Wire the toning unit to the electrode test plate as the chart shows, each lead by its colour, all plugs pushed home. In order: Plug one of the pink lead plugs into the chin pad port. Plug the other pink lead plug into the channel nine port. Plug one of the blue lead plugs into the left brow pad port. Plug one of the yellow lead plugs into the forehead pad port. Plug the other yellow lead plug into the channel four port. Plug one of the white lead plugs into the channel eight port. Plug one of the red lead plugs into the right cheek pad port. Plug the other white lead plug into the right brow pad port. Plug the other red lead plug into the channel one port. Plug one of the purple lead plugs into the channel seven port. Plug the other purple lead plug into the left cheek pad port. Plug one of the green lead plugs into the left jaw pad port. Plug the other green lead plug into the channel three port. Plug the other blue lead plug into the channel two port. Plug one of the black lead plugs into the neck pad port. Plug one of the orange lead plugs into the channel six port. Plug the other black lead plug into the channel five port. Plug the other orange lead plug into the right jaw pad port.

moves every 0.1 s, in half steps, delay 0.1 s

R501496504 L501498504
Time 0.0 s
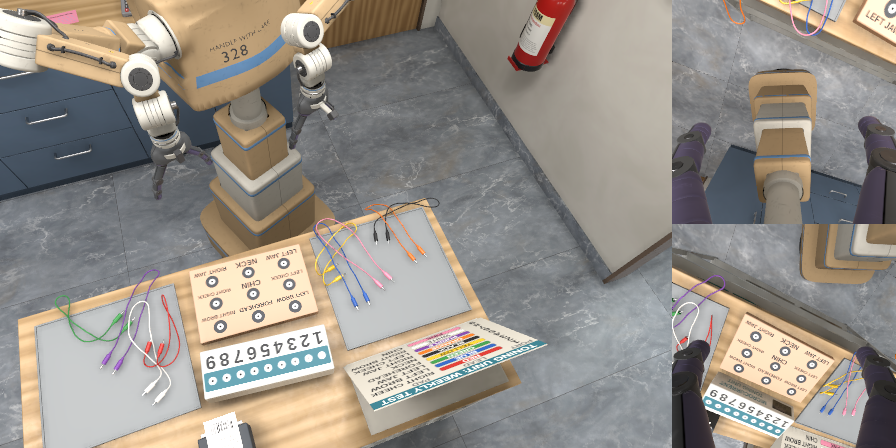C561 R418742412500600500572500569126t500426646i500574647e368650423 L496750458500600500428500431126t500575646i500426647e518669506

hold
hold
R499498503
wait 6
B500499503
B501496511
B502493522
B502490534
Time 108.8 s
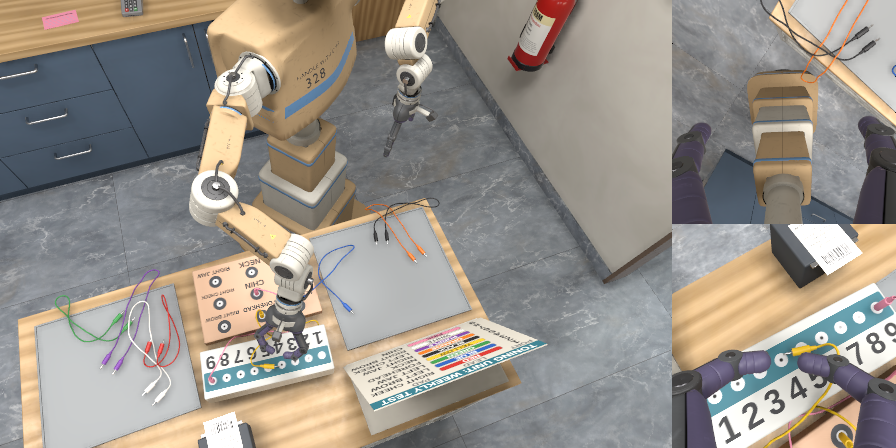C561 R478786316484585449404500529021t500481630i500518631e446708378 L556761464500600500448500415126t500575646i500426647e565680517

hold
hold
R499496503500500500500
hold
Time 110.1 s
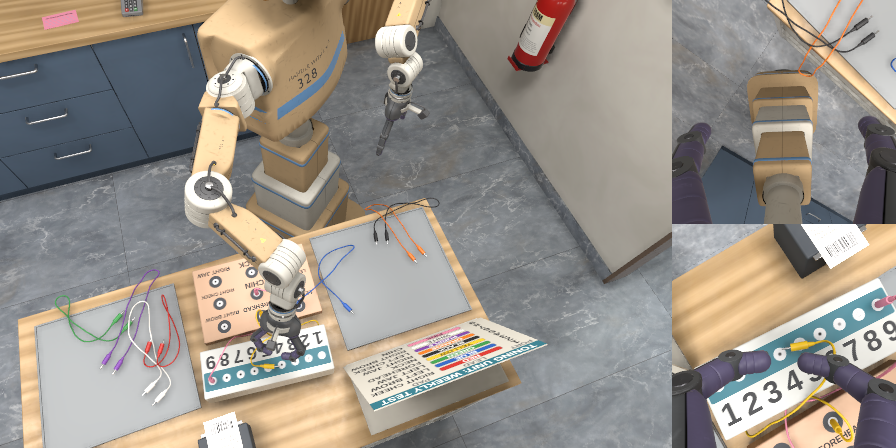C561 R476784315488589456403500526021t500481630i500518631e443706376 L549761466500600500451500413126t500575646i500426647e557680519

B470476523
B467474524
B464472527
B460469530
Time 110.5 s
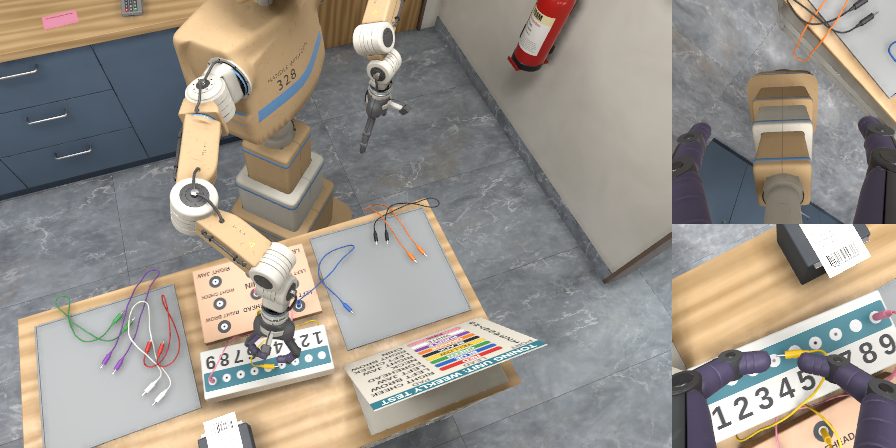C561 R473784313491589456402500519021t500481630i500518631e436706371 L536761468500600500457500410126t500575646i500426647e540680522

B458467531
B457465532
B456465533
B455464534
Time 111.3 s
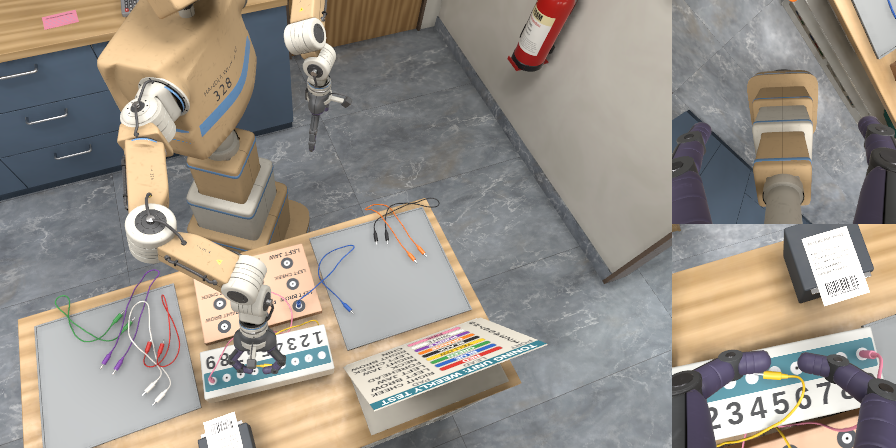C561 R466784305500589455400500500021t500481630i500518631e418706356 L497761470500600500475500403126t500575646i500426647e490680523

B457465532
B459467531
B461469530
B462470529
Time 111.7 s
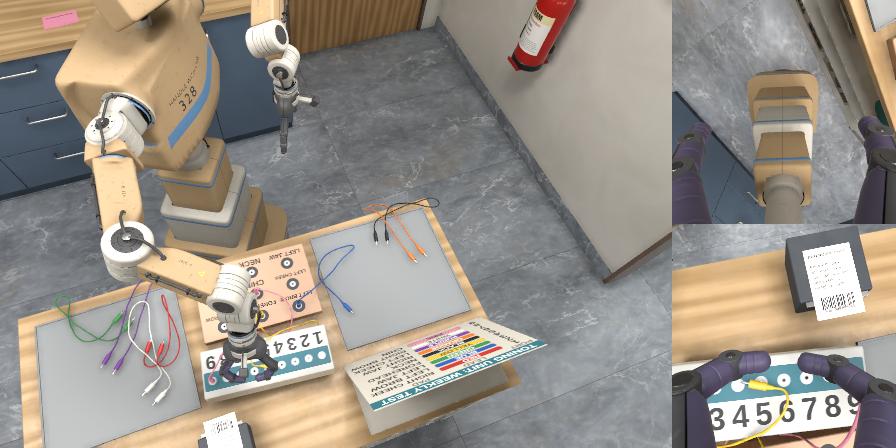C561 R462784300505589455401500489021t500481630i500518631e410706346 L476761468500600500485500401126t500575646i500426647e465680520

B464472526
B467474524
B471477522
B475481519
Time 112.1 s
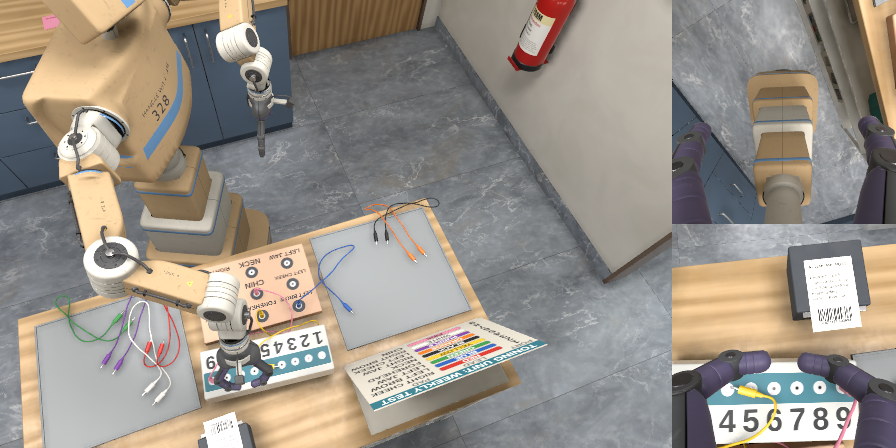C561 R460784297509589456402500481021t500481630i500518631e404706338 L460761465500600500494500400126t500575646i500426647e444680516

B479483516
B483486513
B486490510
B491493507
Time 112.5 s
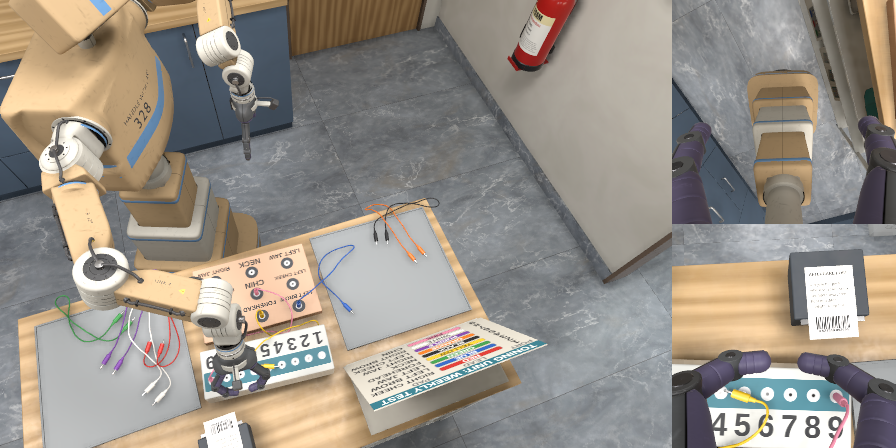C561 R459784295511589456403500476021t500481630i500518631e402706333 L451761462500600500499500400126t500575646i500426647e432680513

B496496503
hold
hold
hold
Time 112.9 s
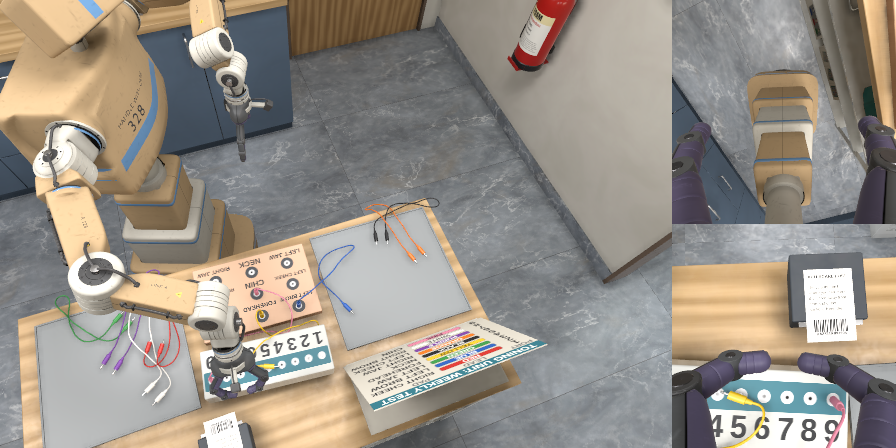C561 R459784294511589456403500475021t500481630i500518631e401706331 L449761461500600500500500400126t500575646i500426647e429680511

hold
R500498510512530485500t500499500i500501500
R505500521524560472500
R507500524529570468500t500499500
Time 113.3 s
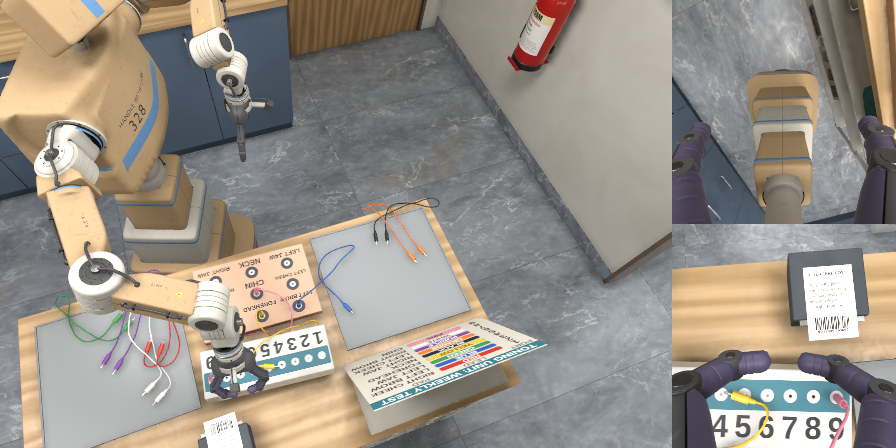C561 R459785294512590458401505484021t500481630i500519631e400706331 L449761461500600500500500400126t500575646i500426647e429680511

R507498524530572470500
R507500524530574473500
R506500527529572475500
R507502529532574476500
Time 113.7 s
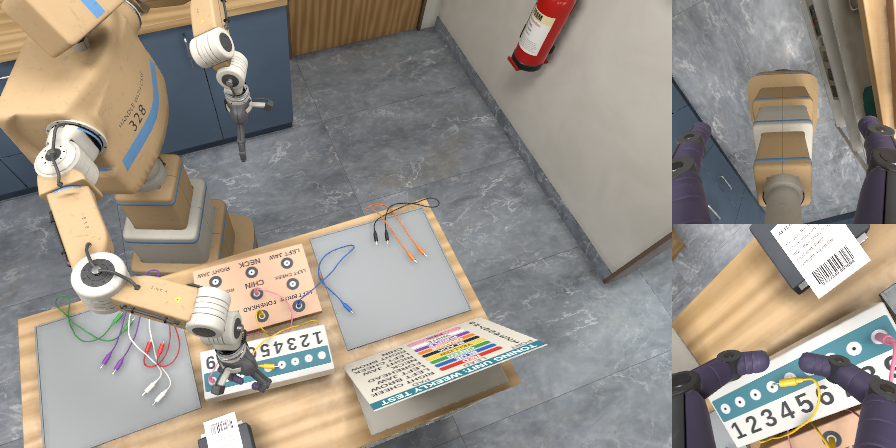C561 R462785299513595472411524540023t500480630i500519631e402707331 L449761461500600500500500400126t500575646i500426647e429680511

R507502529532574476500
R509504530532574476500
R507504532532574476500
R508506533533572478500
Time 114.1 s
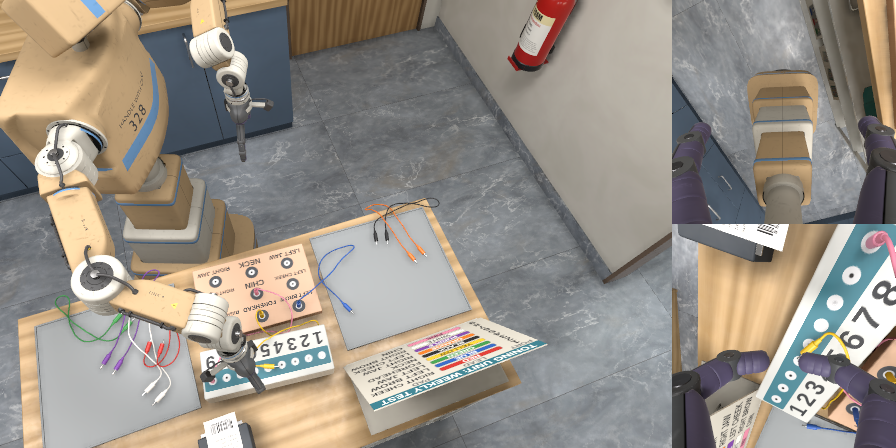C561 R464787306519597486452522585023t500480630i500519631e400710331 L449761461500600500500500400126t500575646i500426647e429680511

R508508533533568478500
R507514532527552482500
R506520527518534488500
R501512516510516493500
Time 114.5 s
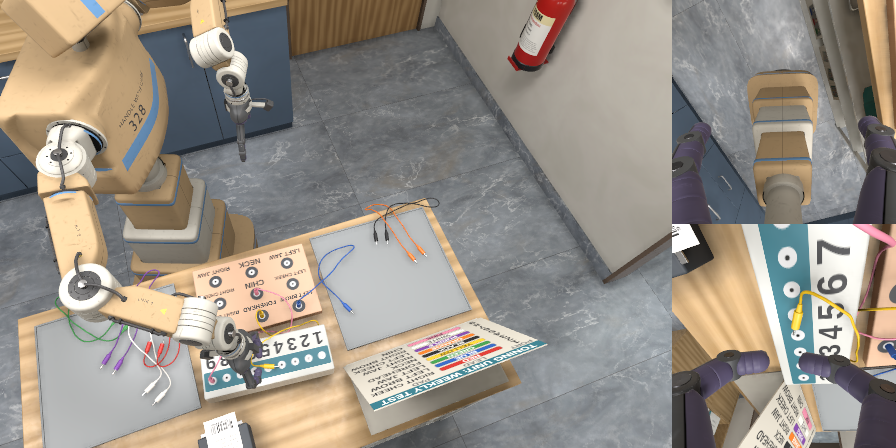C561 R467790312530595495501505600023t500480630i500519631e395713328 L449761461500600500500500400126t500575646i500426647e429680511

R498502508
hold
R497496502500500500500
hold
R497500502500504500500
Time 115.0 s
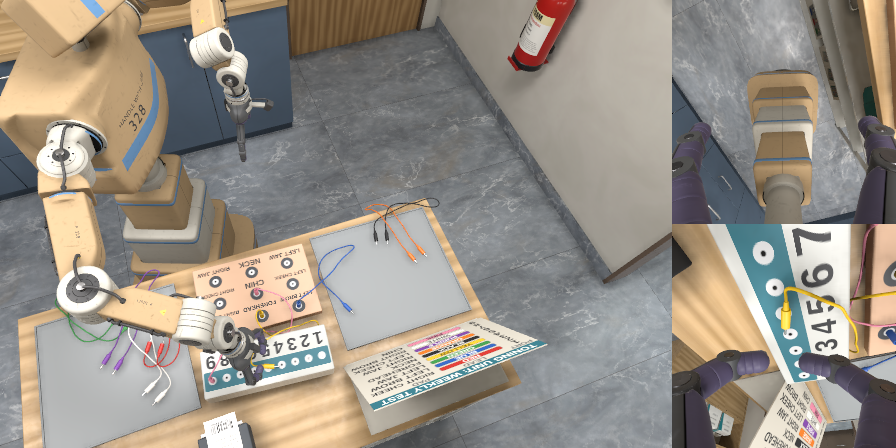C561 R468792314532595497508500600023t500480630i500519631e393714328 L449761461500600500500500400126t500575646i500426647e429680511

R502520503500520500500
R508540504500536500500
R509550506499546498500
R508550504499544498500
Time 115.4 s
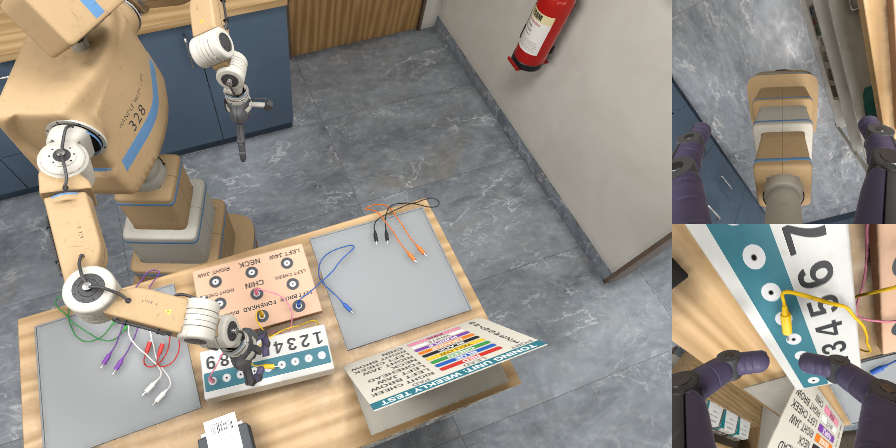C561 R469797314531595493522500597023t500480630i500519631e395716329 L449761461500600500500500400126t500575646i500426647e429680511

R505544504499528498500e525518515
R499536503
R497528502
R495520503t500505500i500495500
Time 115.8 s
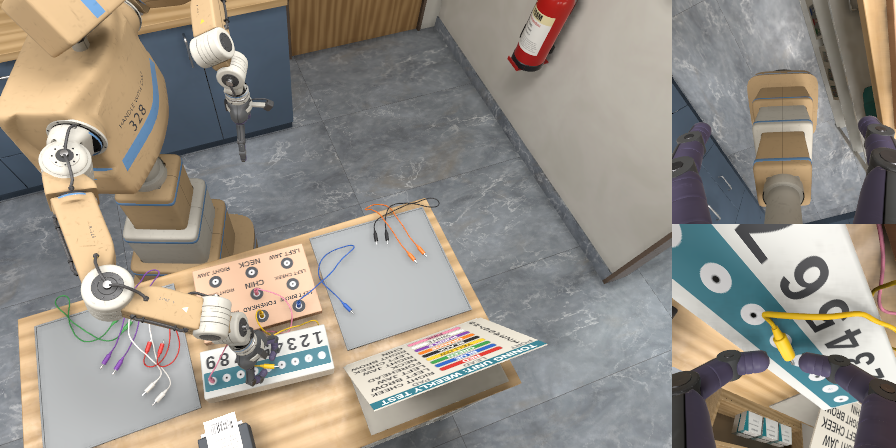C561 R470808314529595486543500590023t500480630i500519631e399720331 L449761461500600500500500400126t500575646i500426647e429680511

R497508502
Rt500504500i500495500
Rt500503500i500495500
Ri500495500
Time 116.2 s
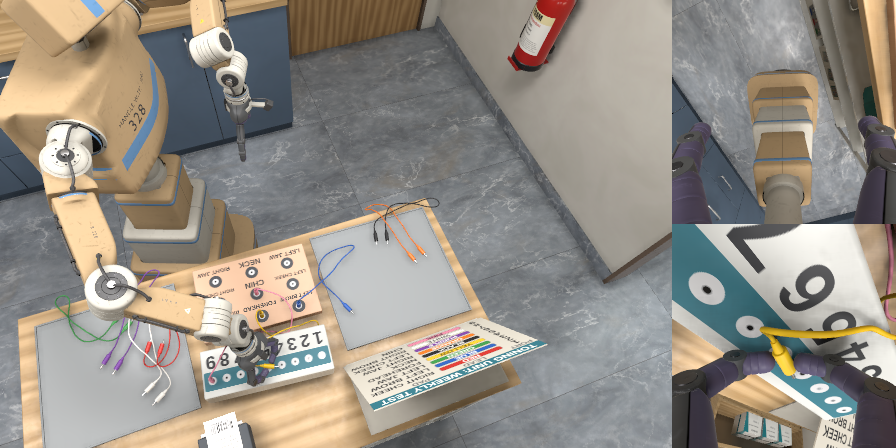C561 R470811314530594486543500590013t500485630i500515630e400721332 L449761461500600500500500400126t500575646i500426647e429680511

Rt500499501i500498501
Rt500502498i500493496
Rt500508495i500486491
Rt500512492i500481487
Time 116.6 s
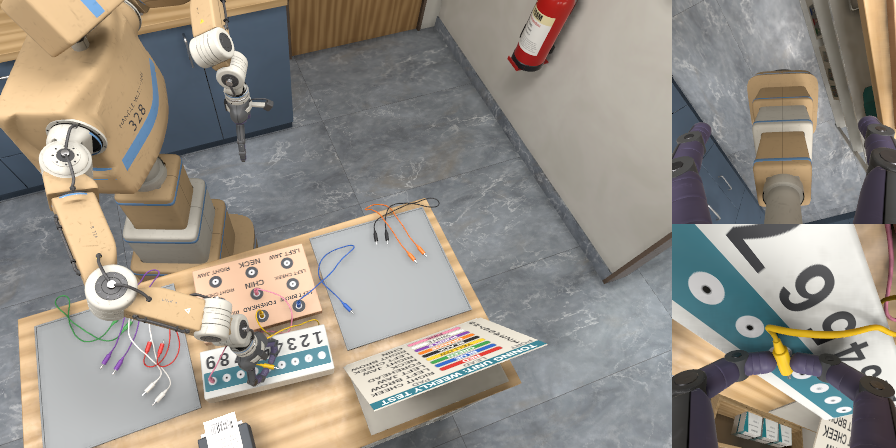C561 R470811314530594486543500590009t500486629i500512630e400722332 L449761461500600500500500400126t500575646i500426647e429680511

Rt500510494i500485490
Rt500511495i500482489
Rt500508497i500486493
Rt500504499i500492496
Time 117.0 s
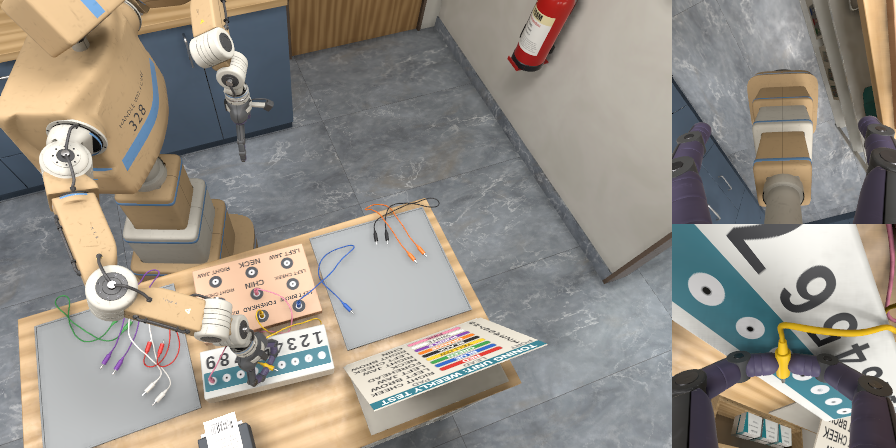C561 R470811314530594486543500590006t500488628i500510629e400722332 L449761461500600500500500400126t500575646i500426647e429680511

R497494502t500506498i500488494
R497476502502504499500t500508496i500486492
R497456502503514498500t500507496i500487492
R497454502510540490500t500504498i500491495
